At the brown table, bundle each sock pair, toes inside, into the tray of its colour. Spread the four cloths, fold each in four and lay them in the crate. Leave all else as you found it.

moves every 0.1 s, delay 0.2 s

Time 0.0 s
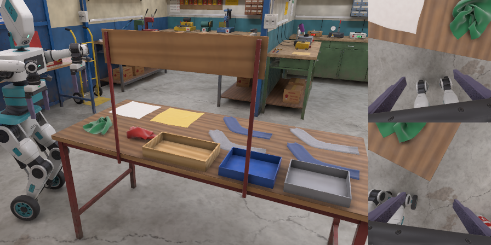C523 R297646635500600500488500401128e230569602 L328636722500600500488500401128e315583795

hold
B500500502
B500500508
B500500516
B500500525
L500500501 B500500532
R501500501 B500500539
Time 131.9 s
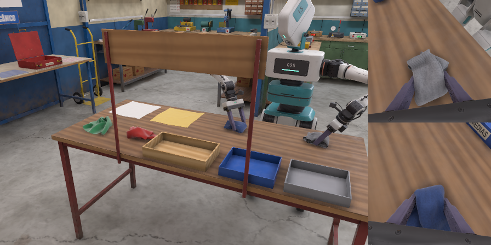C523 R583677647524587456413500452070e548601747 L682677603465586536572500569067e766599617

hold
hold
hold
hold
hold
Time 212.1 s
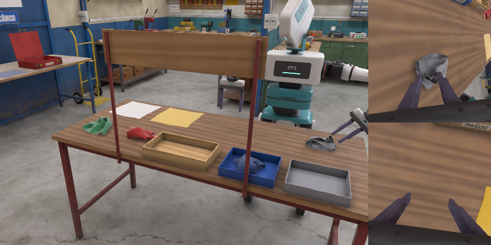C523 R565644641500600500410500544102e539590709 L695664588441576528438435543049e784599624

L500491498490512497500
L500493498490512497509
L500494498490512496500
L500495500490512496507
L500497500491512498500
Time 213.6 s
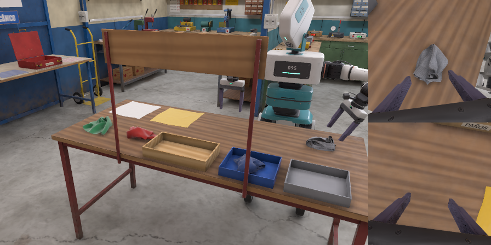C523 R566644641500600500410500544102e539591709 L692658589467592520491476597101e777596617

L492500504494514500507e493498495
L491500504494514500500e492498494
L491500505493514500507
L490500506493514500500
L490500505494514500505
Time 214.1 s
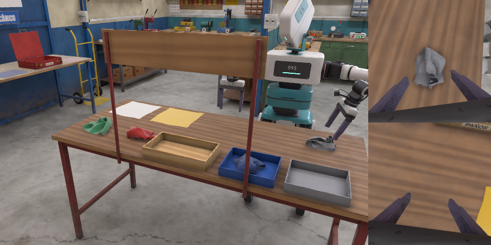C523 R566644641500600500410500544102e539591709 L688658591472595517518488598121e774594614

L491500505495513499500
L492500504495511499500
L494500503496508500500
L496500502498506500500
L498500501499503500500
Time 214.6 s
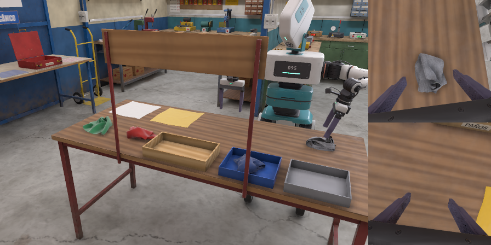C523 R565644641500600500410500544102e539590709 L683658594476596512541498591126e770594611

hold
L500500500
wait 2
L499502501500500501500
L498505501
L498509502501500501500
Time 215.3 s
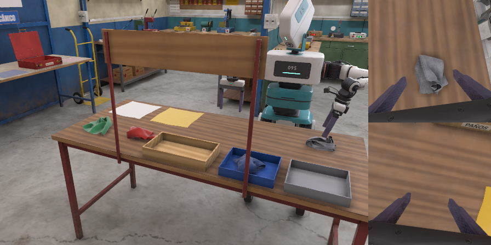C523 R566644641500600500410500544102e539590709 L682658594477597512544500590126e769594610

L497512503501500502500
L497515502
L496516502501499502500
L496517502501499502500
L497517502500500502500
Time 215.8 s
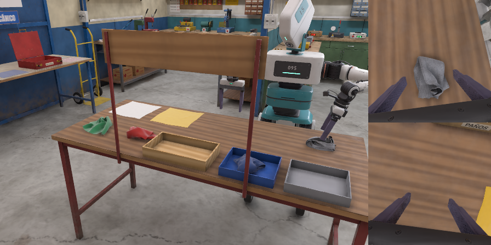C523 R566644641500600500410500544102e539591709 L681663595474596513544500590126e769596611

L497517502
L497516501
L498515501
L498513501
L499510501
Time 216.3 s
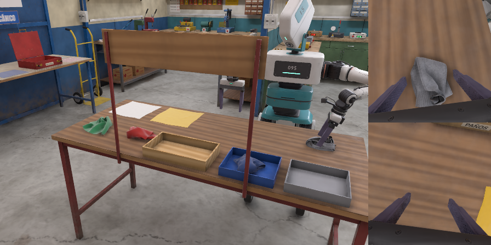C523 R566644641500600500410500544102e539590709 L679673596472595513544500590126e769600610

L499507500e499498499
hold
hold
L500500500
hold
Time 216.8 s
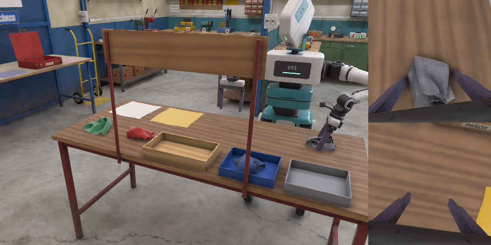C523 R566644641500600500410500544102e539590709 L678678597472595513544500590126e768601610

hold
L500501500
hold
L500501500
L499501500
hold
L500500500500500500490
hold
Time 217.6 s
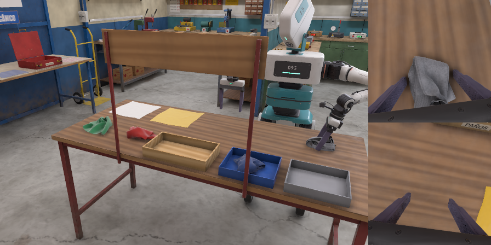C523 R566644641500600500410500544102e539590709 L678678597472595513544500590126e768601610

hold
hold
L500500500500500500486
hold
L500500500500500500486
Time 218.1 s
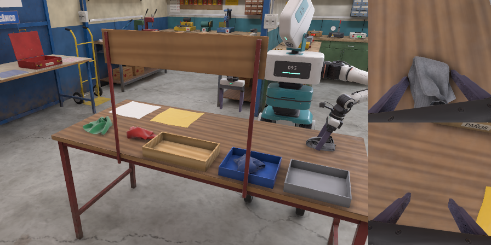C523 R566644641500600500410500544102e539590709 L678678597472595513544500590116e768601610

hold
L500500500500500500490
L500501500500500500490
L500501500500500500494
hold
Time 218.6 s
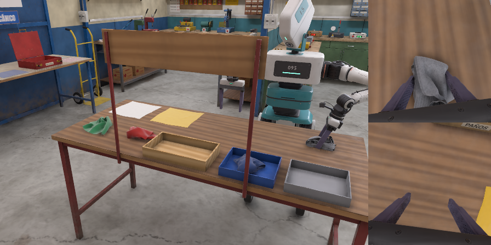C523 R566644641500600500410500544102e539590709 L678678597472595513544500590078e768601610

hold
hold
hold
hold
L499501500500500500490
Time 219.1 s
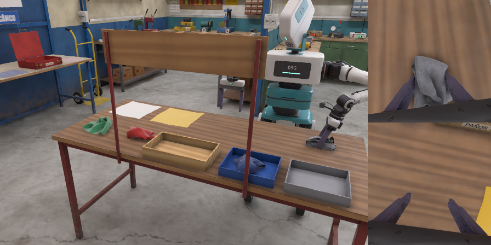C523 R566644641500600500410500544102e539590709 L678678597472595513544500590072e768601610

hold
L499500499500500500497
L500500499500500500490
L500501500500500500490
hold
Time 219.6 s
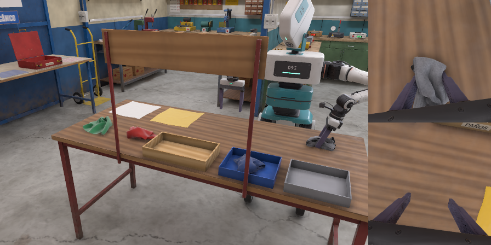C523 R566644641500600500410500544102e539590709 L678678597472595514544500590060e767601610

hold
hold
L500500500500500500490
hold
L500501500
hold
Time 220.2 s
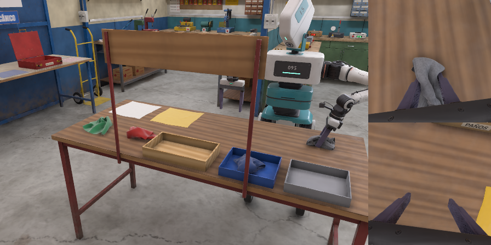C523 R566644641500600500410500544102e539590709 L678678597472595514544500590040e767601610

L500501500500500500490
L500501500500500500490
L500501500500500500492
hold
hold
hold
